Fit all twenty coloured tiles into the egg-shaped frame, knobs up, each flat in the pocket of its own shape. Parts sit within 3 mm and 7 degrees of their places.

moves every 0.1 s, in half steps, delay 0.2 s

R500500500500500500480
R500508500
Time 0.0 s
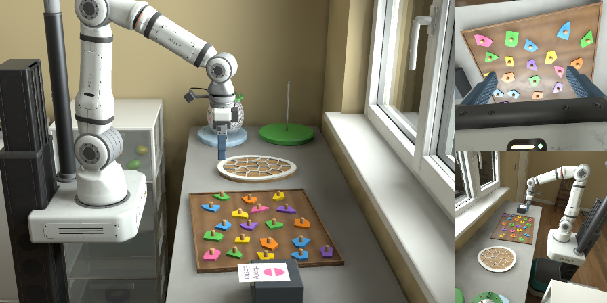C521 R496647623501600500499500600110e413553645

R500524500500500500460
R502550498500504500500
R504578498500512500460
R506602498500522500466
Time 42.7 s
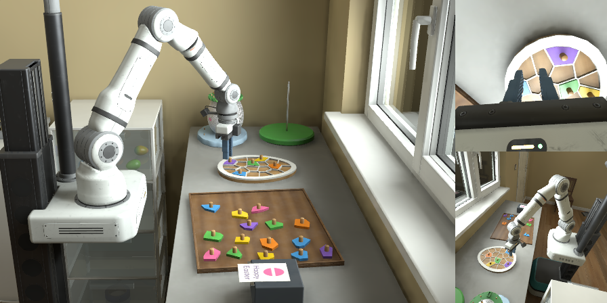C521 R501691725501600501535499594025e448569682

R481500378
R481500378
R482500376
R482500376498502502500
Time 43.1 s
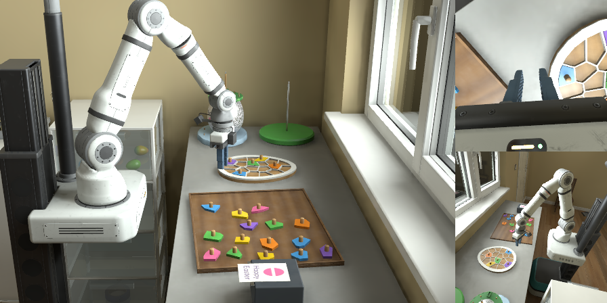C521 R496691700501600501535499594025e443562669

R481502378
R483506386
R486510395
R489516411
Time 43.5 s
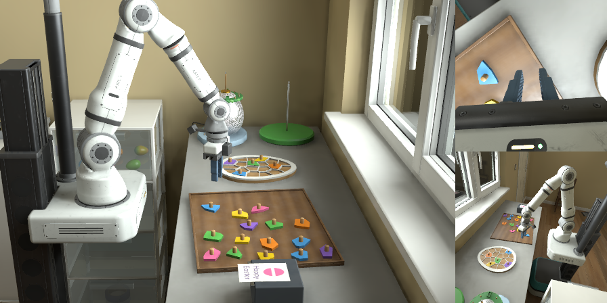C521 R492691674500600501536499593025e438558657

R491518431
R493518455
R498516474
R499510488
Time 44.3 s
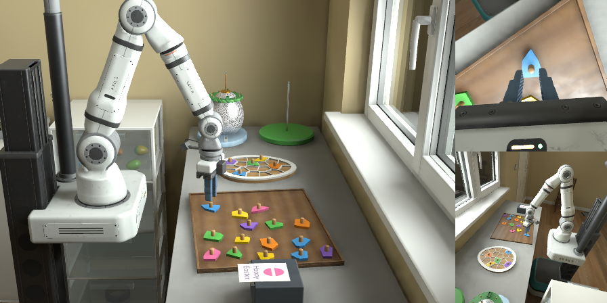C521 R488696652500600500536500593025e440558649

R500524500
R500526500
R500522500
R500514500
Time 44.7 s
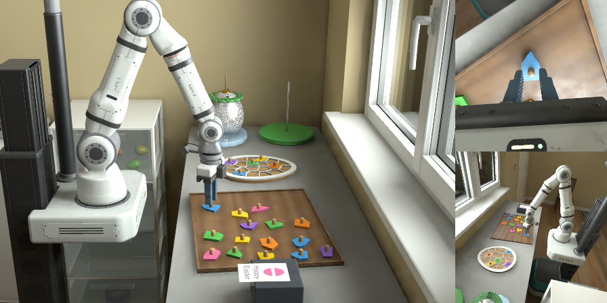C521 R489700652500600500536500593025e443560650

R500506500
R500502500
hold
R500500500500500500475
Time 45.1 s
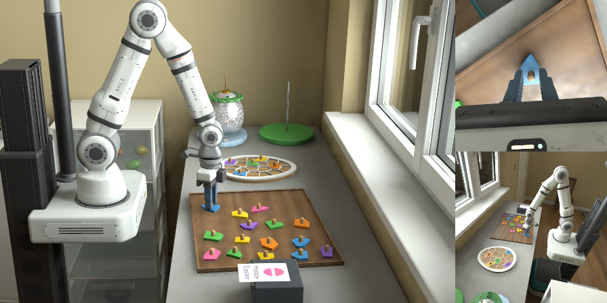C521 R488703652500600500536500593025e446561650

hold
hold
hold
hold
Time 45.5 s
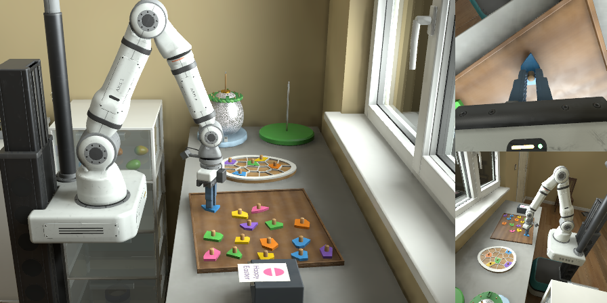C521 R489703652500600500536500593012e447561650

hold
R500484500
R502468506
R506452527500498500500
R512446553500494500500
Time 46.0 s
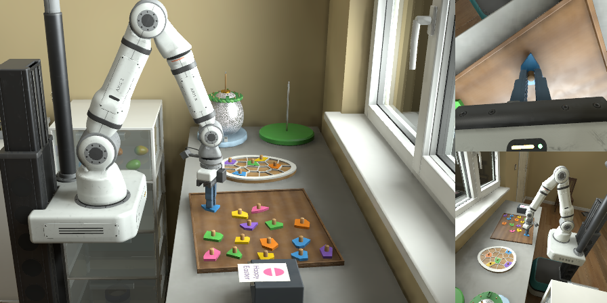C521 R489702652500600500536500593010e446561650

R520452584500488500500
R526466604502486500500
R529482617502486500500
R529490619502486500500
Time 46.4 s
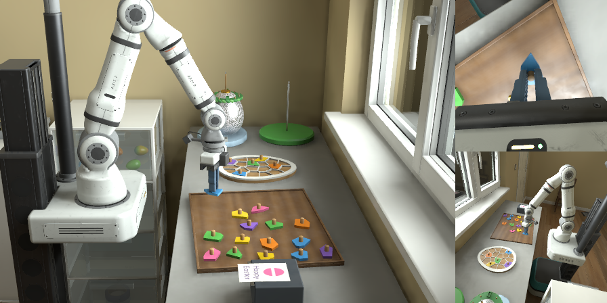C521 R491691662501600499532501595010e437558653

R527496620500484500500
R527500620500484500500
R529502621502484500500
R529502621502486500500
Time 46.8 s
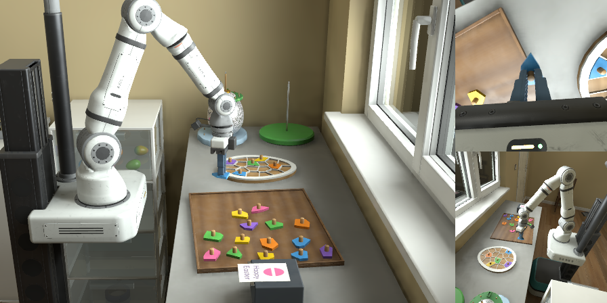C521 R497688686501600499521501598010e441560663

R529502621502486500500
R529504621502484500500
R529504619502484500500
R529504619502486500500
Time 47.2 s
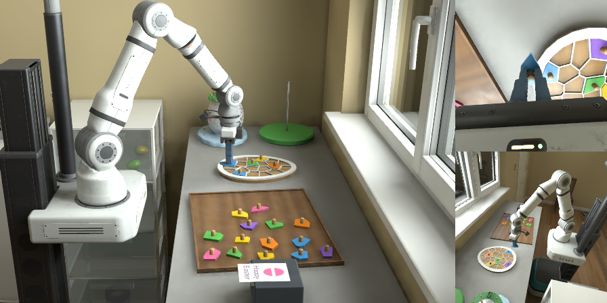C521 R503688712500600499511501599010e447566675

R525506612500486500500
R524510602500486500500
R519516586502488500500
R515518567502492500500
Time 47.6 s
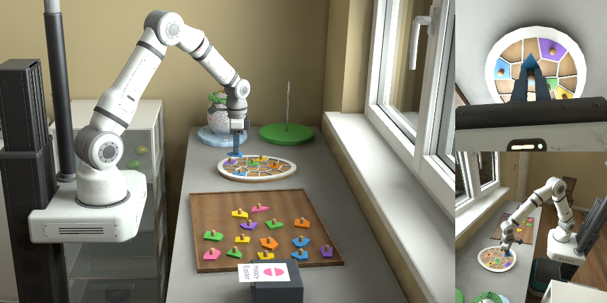C521 R510689736500600499500501600010e453574688

R511518543
R506514525500498500500
R503508510
hold
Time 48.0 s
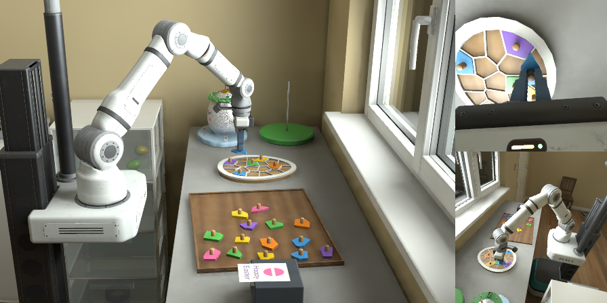C521 R513693751500600500494500600010e457583697

hold
hold
hold
R500508500
R500518500
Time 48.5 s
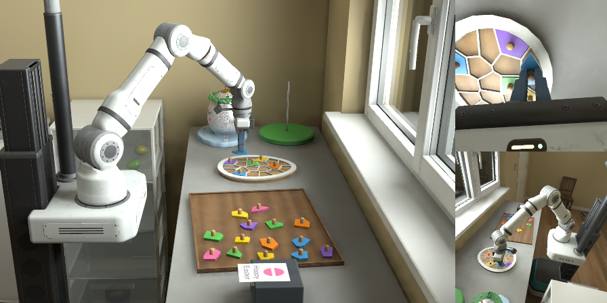C521 R514694752500600500493500600010e458584698

R500526500
R500524500
R500520500
R500516500
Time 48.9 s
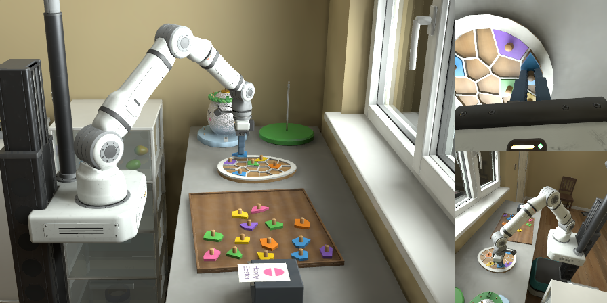C521 R514697752500600500493500600010e459585699

R500512500
R500508500
R500504500
hold
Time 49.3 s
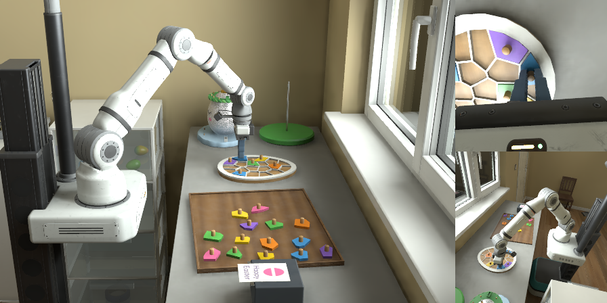C521 R514701752500600500493500600010e460587700

hold
R500500500500500498514
hold
hold
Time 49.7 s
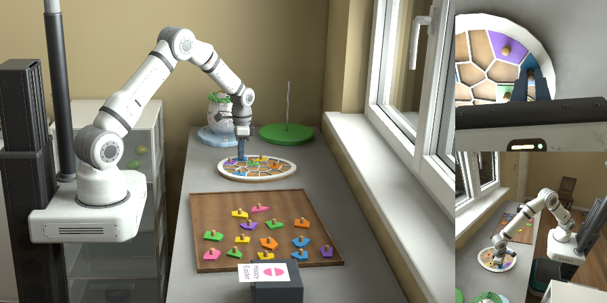C521 R514701752500600500493500600010e460587701

hold
hold
hold
R500484496
R501466488
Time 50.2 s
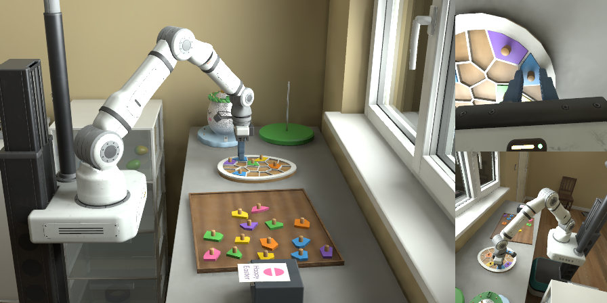C521 R514701752501600500493500600024e460587701

R505454456500502500500
R508456420500506502500
R513466391500510502500
R516480377500512500500
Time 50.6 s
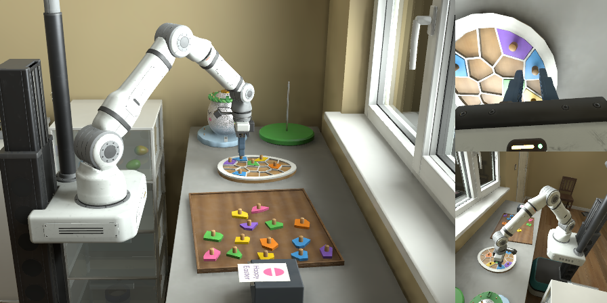C521 R514696748501600500494500600024e458583697

R516492371500514500500
R516496369500516500500
R516498369500514500500
R516498369498514500500
